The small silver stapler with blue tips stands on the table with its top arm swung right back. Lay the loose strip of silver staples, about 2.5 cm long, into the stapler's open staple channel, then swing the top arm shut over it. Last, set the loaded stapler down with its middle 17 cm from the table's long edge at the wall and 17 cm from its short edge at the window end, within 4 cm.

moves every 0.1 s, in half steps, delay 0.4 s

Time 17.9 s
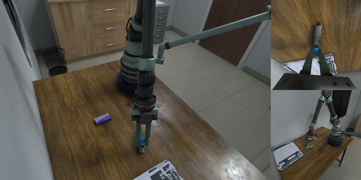C541 R514629323503594466600500509018

R384496524502536500500
R380496527502536500500
R377496529502536500500
R379498531502538500500
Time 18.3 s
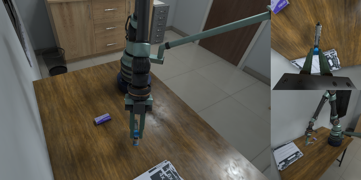C541 R506620325500594466600500499018

R383498540500538500500
R386498552500538500500
R392500561502540500500
R397502571502542499500
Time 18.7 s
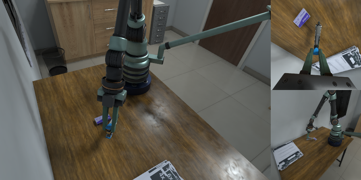C541 R482618330491595469596500473018

R405502581500540498500
R413504591500540500500
R425504601500540500500
R434504607502540499500
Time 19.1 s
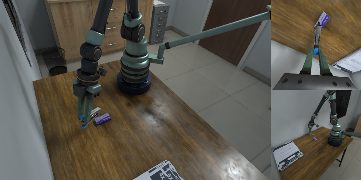C541 R459618339483595473584500446018

R440506609502538499500
R445508612502538499500
R447506612502536500500
R449508611502536500500
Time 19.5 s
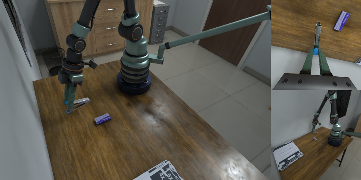C541 R442619357477595479565499424018

R457518596502530499500
R469528573502522499500
R481534543500512500500
R491536518
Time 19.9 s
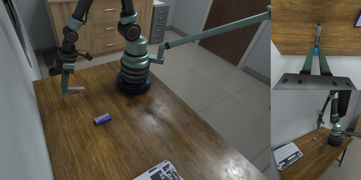C541 R431620378474596487541499409018

R499534506500502500500
R500528502
R500516500
hold
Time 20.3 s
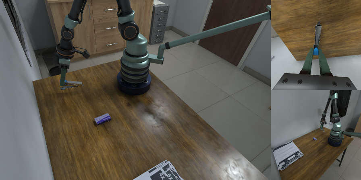C541 R425624392473596493525500403018

hold
hold
R500500500500500500516
hold
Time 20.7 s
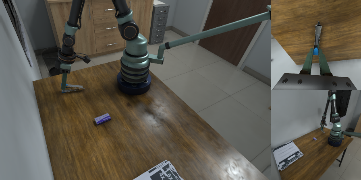C541 R424631394472596493524500403018

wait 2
R502492500500500500504
R504478501
R506458501500500500509
R510436502
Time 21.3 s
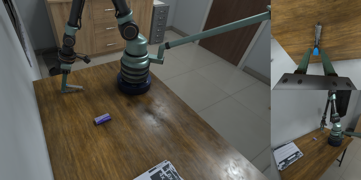C541 R424631394472596493524500403034

R512422503500500500510
R512420503
R510434502500500498503
R508452502
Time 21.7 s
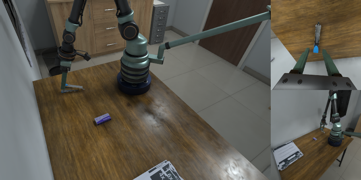C541 R425626394472596493524500403047

R504474501
R500490500
R500498500
hold
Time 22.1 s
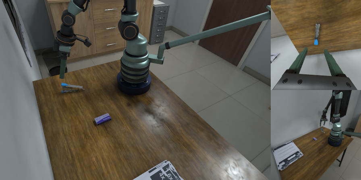C541 R427610394472596493524500403060

hold
hold
hold
hold
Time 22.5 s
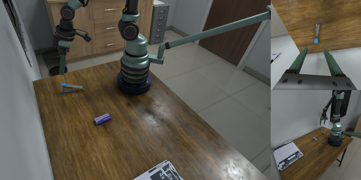C541 R428606394473596493524500403060

hold
hold
hold
hold
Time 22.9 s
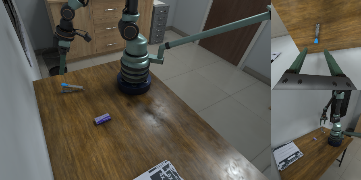C541 R428606394473596493524500403060

hold
hold
hold
hold
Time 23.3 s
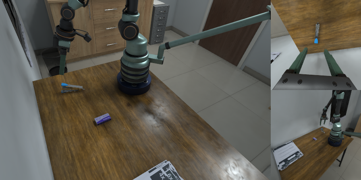C541 R428606394473596493524500403060

done
